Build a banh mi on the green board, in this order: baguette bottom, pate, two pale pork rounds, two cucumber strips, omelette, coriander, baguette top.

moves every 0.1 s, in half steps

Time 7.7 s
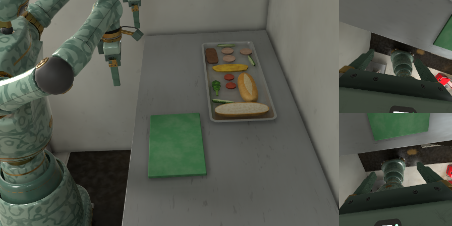C538 R447669524500600500509500400110e422626457 L458668619499600500509500400110e401633661

R498498499 L498498499
B501501499
B503502496
B505504492
B508506488
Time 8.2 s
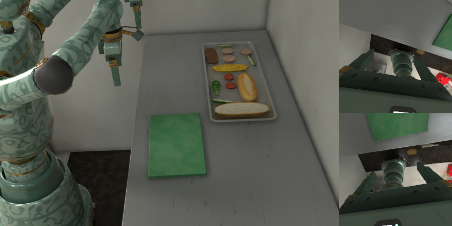C538 R448669523500600500508500400110e422626457 L460668619499600500507500400110e404633661

L500500500 B511509484
B513511481
B515513477
R499500502 B518514474
B520515471
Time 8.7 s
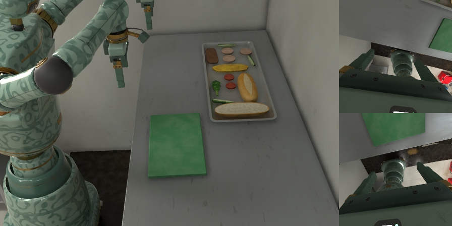C538 R453669521500600500500500400110e422626457 L472668615500600500499500400110e419633662

B522516469
B523518468
B524519466
B524519465
B524519464
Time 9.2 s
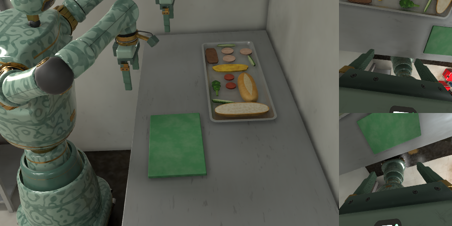C538 R461669517499600500488500401110e422626457 L491668608499600500487500401110e443633661

B525519464
B525519464
B524518466
B523518467
L497498501 B522517469
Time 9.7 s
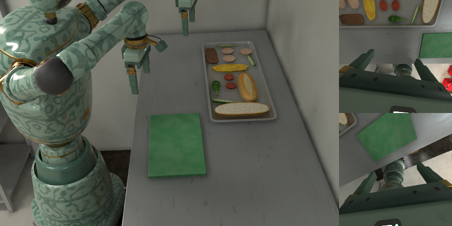C538 R468669511499600500475500403110e422626456 L510668597499600500475500403110e469633656

B520516470
B518514473
B516513476
B514511480
B512509483
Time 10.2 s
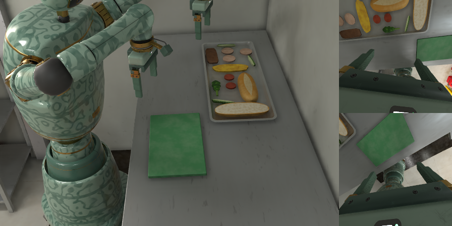C538 R472669506499600500467500406110e421626456 L522668589499600500466500406110e487633651

B509507487
B506505491
B504503495
R497498501
hold
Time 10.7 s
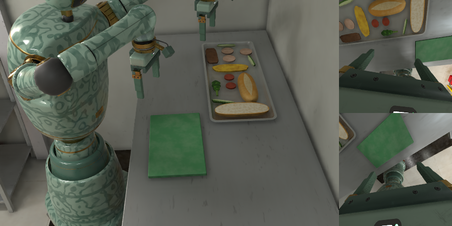C538 R474669505499600500464500407110e421626456 L525668586499600500464500407110e493633648

hold
hold
hold
hold
R500504500 L500504500
R500516500e504514498 L500516500e497502501
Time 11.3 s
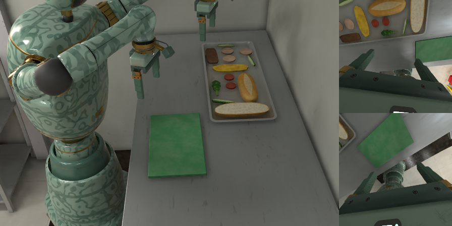C538 R473670505499600500464500407110e421626456 L525669586500600500464500407110e493634648

R503534499e509532493 L501534498e499510502
R503550499501500503500e513546489 L503552499501500503500e502524504
R503552499e512548488 L503554499e506530506
R497550501e512548488 L500550500e506534506
R497544501e510548487 L497542501e506534506
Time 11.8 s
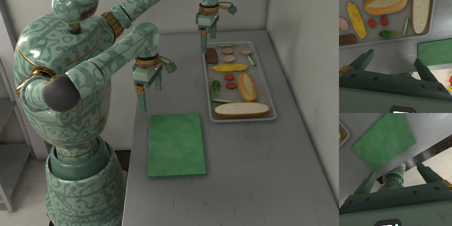C538 R474683505498600500465499407110e424637454 L525682586498600501464500407110e494640650

R497540501e512548488 L496540500e506534506
R496532502e511542490 L496532500e503530507
R495516501499500497500e504528493 L495514501499500497500e499516506
R495500501
L496494502
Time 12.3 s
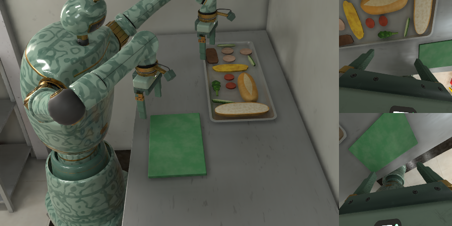C538 R473688505500600500464500407110e426646451 L525687586500600500464500407110e494645651

hold
L500502500
L500502500500500500484
R498488499 L505508491500498500500
R497468498 L516520477500492500500
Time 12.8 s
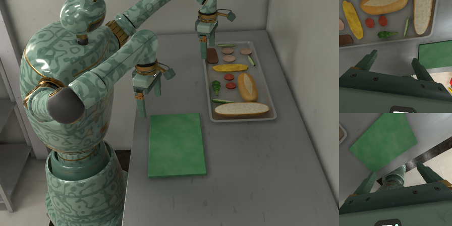C538 R473686505500600500464500407110e426645452 L526688585500600500465500406094e494645650

R492466481502504501500 L532536458500486500500
R482480456502512501500 L544550442500482500500
R477498442500522500500 L553560431500478500500
R475512441500530500500 L556566426498476499500
R478518447500536500500 L557570427498476499500
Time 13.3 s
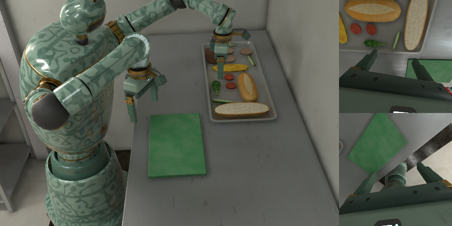C538 R469684493500600501449501414110e417645447 L538703569499600500483500401094e502651635

R479522450500538500500 L557572427499476497500
R479524450499538502500 L555574431499476497500
R479524450499538502500 L549574438499478497500
R479524453500536500500 L536568456499484497500
R479526453500536500500 L521556473499492497500
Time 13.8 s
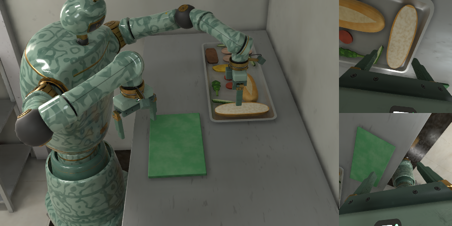C538 R464691480500600501423500436110e407652440 L550721554499600500500500400094e507663613

R478526452500538500500 L509536489
R479526450498538499500 L504516498
R479526450497538501500 L500502500
R479526453499536502500
R479526453500536500500
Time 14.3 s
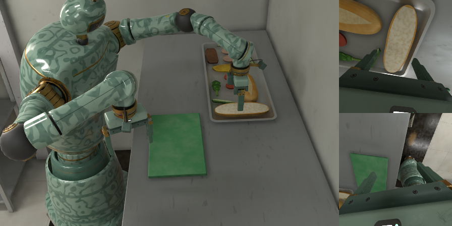C538 R459698467500600501406500466110e397659435 L551725553500600500501500400094e507666611

R480526451500538500500
R479526450500538500500
R479526450500538500500
R480524455500534500500
R483520462499530502500
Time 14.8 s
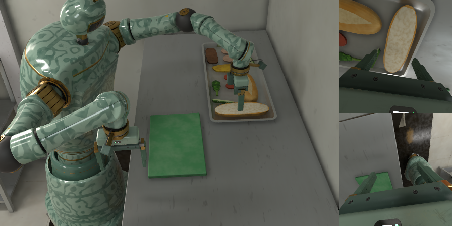C538 R454705455500600501400500498110e388666432 L551725553500600500501500400094e507666611

R489514472497522501500
hold
hold
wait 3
R497498501
hold
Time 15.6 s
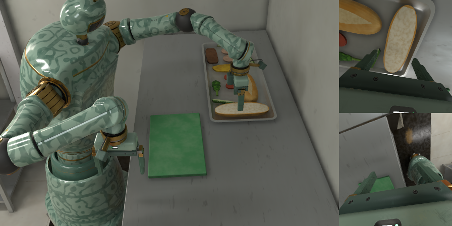C538 R453706452500600500400500505110e385668432 L551725553500600500501500400094e507666611

R499498502
R499498502
hold
L499498502500500500488
L504506500
L513518498
L515532498500502500500
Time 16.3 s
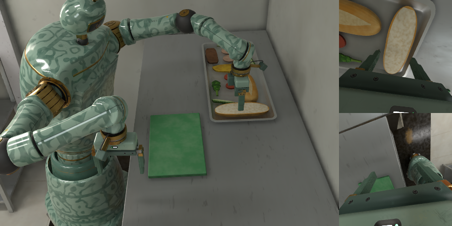C538 R453706452500600500400500505110e385668432 L552726553500600500501500400082e508667610

L511540497
L505538499500502500500
L502532501
L500520500
L499510502
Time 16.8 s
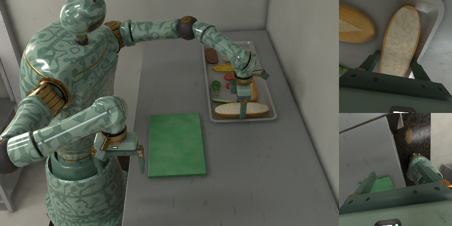C538 R453706452500600500400500505110e385668432 L554735553499600500499500400082e508673609

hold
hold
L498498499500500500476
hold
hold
